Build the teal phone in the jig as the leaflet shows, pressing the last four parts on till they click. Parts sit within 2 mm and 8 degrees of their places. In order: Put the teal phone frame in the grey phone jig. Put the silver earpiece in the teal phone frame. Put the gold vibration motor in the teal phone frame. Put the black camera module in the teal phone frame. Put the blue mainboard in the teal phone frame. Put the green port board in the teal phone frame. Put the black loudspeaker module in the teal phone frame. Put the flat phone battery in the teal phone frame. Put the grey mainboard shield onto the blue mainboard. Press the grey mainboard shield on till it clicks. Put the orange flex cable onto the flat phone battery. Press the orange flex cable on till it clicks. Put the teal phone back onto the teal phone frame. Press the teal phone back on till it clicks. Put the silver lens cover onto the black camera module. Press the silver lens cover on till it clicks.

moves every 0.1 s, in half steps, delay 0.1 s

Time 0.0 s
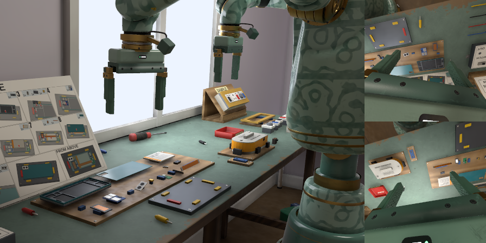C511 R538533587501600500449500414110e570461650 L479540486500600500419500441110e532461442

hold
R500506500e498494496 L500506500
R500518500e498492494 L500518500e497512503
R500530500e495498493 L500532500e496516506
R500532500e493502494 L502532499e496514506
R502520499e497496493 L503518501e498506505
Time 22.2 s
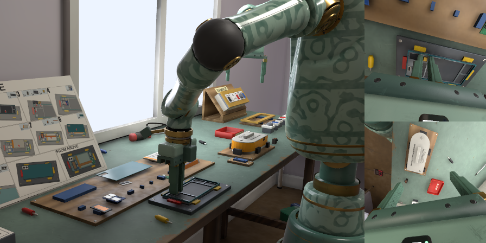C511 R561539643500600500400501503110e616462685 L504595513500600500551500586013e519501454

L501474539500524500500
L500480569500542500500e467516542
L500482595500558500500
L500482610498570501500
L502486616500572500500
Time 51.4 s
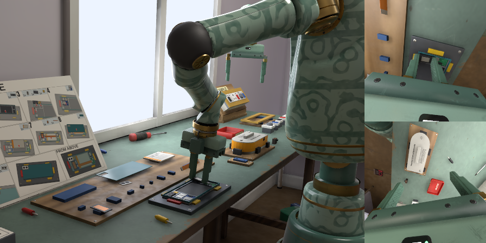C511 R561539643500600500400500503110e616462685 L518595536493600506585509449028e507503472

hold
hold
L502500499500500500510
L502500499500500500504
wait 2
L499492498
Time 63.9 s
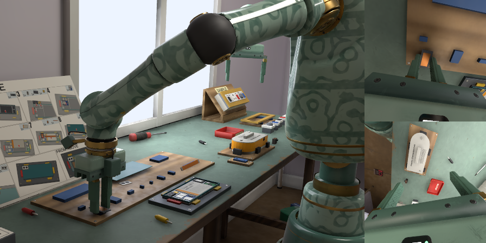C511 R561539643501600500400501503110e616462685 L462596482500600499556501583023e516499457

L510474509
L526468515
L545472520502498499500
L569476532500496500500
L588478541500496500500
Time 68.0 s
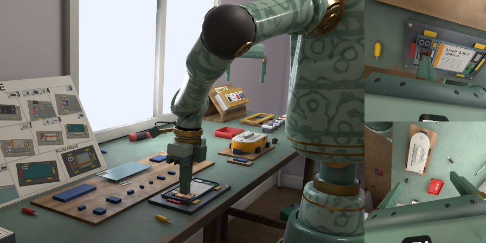C511 R561539643500600500400500503110e616462685 L509593506500600500551500586000e523495449

L498512501
L500510500
L500514500
L500516500
L500520500
L500522500
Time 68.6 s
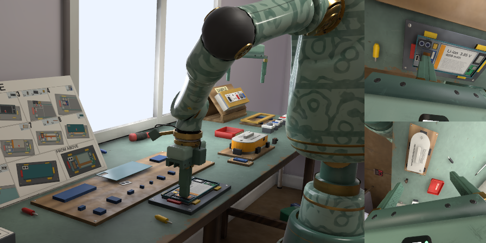C511 R561539643500600500400500503110e616462685 L509595506500600500551501586000e522496450

hold
hold
L500520500
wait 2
L500508500
L500494500
L500482500
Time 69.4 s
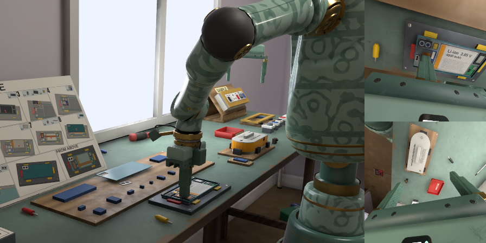C511 R561539643500600500400500503110e616462685 L509595506500600499551501586000e522496450

L502472504500502500510
L501472523498516496500
L497478546496534491500
L496482573495556483500e452528557
L497482592493570479500
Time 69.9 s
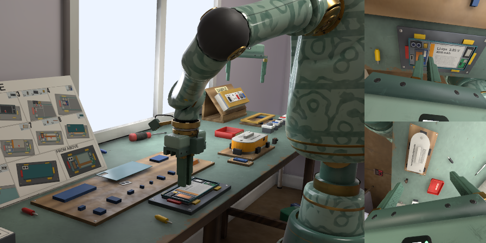C511 R561539643500600500400500503110e616462685 L509589510503600498561500579010e521496451

L497484603495576476500
L497490603498576475500
L497498603502576473500
L497502603505576470500
L497508603509574468500
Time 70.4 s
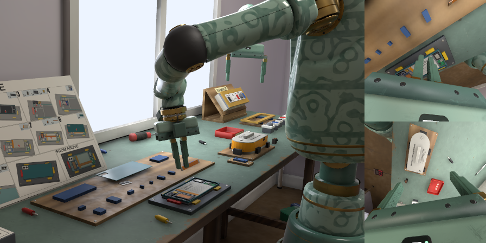C511 R561539643500600500400500503110e616462685 L507587539522597487596481519010e505504477

L496512601511572469500
L496518590512564471500
L496518580511556474500
L498516557509542481500
L498512538508528488500
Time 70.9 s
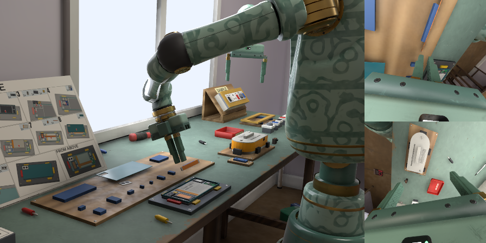C511 R561539643500600500400500503110e616462685 L506591563537590477582457463010e500508509

L499506518506512493500
hold
hold
hold
hold
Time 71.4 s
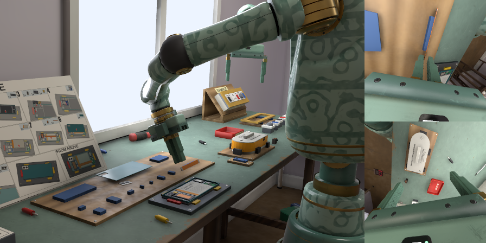C511 R561539643500600500400500503110e616462685 L506592566539589477577454455010e502510517

L503508497
L507516495
L507518495
L507514495
L505510496
hold
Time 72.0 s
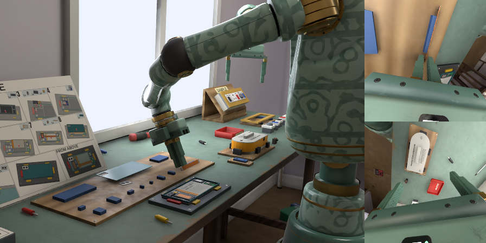C511 R561539643500600500400500503110e616462685 L507595565539589477577454455010e502511516

hold
L500500500498500501490
hold
L500500500
L500500500501500502500
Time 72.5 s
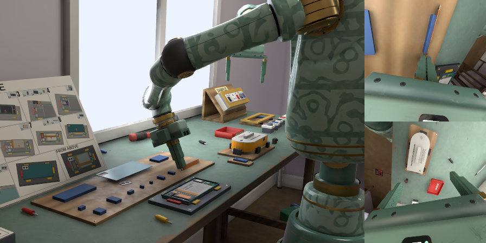C511 R561539643500600500400500503110e616462685 L507596565539589476577454455001e502512517

hold
hold
L504498498499500498500
L507498495497500497500
L514498492496498495500
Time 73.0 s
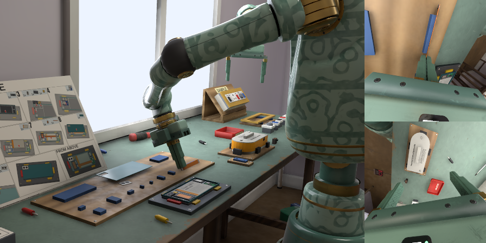C511 R561539643500600500400500503110e616462685 L508596565539589477576454454001e502512516

L519498488494498492500
L523498486494500490500
L521498487494500492500
L516500491498500494500
L508500494498500496500
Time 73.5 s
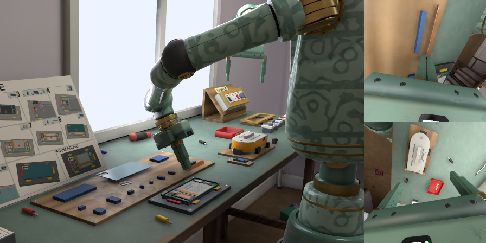C511 R561539643500600500400500503110e616462685 L512595562545585473574448457001e503512516

L504500498
hold
hold
hold
L502500499500500500510
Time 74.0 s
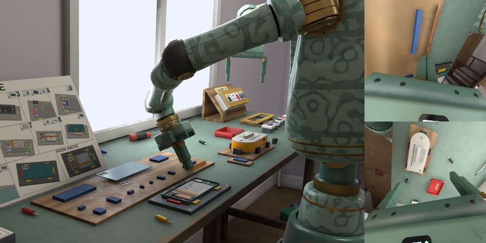C511 R561539643500600500400500503110e616462685 L513596562547584472572446457001e503513516

L500500500500500500509
L500500500
hold
L500498500
L498494501
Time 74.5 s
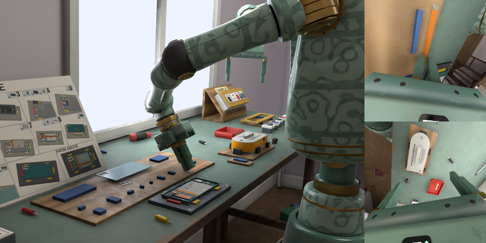C511 R561539643500600500400500503110e616462685 L513595562547584472572446457009e503513516

L496486502
L496476502
L502472506504500509511
L511470515514500524500
L520480527525500544500
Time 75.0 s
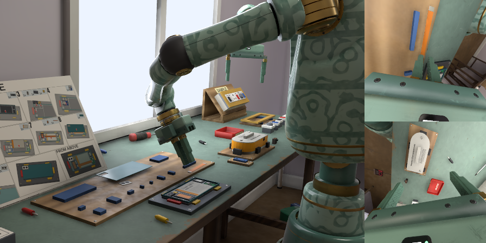C511 R561539643501600500400501503110e616462685 L513591563543587474575450456021e501510515

L526498537536500561500
L528512541536500556500
L521516530528500541500
L511516517514500523500
L505508507506500508500
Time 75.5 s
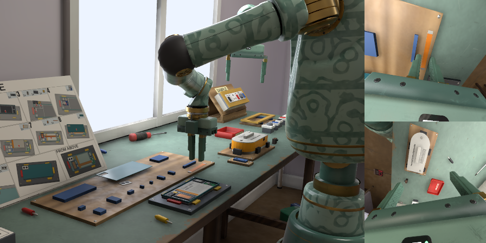C511 R561539643500600500400500503110e616462685 L518592571502600498586498449020e501510506

hold
L499500498
hold
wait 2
L502510499500496500500
L504520498500492500500
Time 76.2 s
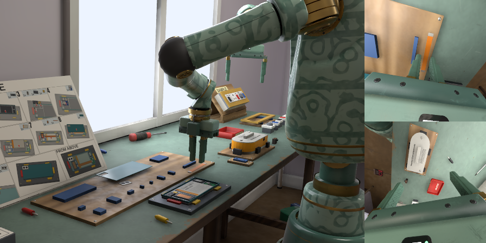C511 R561539643500600500400500503110e616462685 L518592571500600500586500449020e501511506

L504524498
L502520499
L502512499500498500500
L502506499
hold
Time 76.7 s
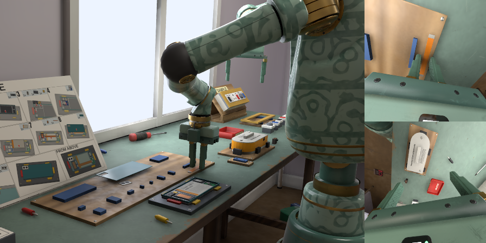C511 R561539643500600500400500503110e616462685 L519597571500600499588500453020e503514507

L500500500500500500489
hold
hold
hold
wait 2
L502482499
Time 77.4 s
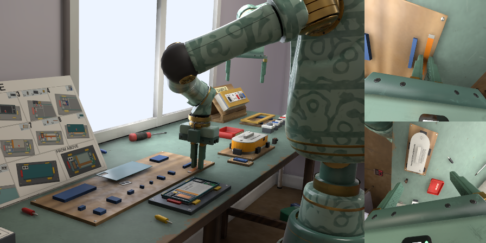C511 R561539643500600500400500503110e616462685 L519598571500600500588500453011e503514507

L501464497
L501462476500502500500
L501470450
L500474422500502500500
L499476403500502500500
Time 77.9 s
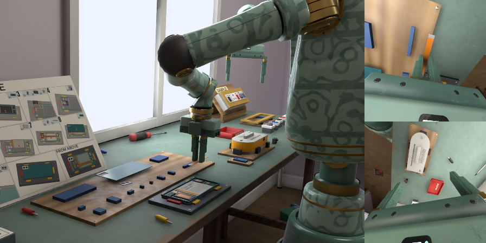C511 R561539643500600500400500503110e616462685 L519590564500600500588500452011e501510501

L501484392500502500500
L501492392500502500500
L501502392500504500500
L500512394
L501520402
